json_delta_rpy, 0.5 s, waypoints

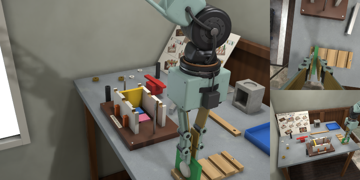R 949 -274 98, 0 0 -100, 100 1 0, 11. Base. Camera 580 -729 571, 37 81 -45, 91 -41 0

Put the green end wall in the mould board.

{"arm": {"position": {"x": -0.3, "y": 18.3, "z": 68.3}, "rotation": {"roll": 0.1, "pitch": 0.2, "yaw": -8.5}, "grip": 0.00}}
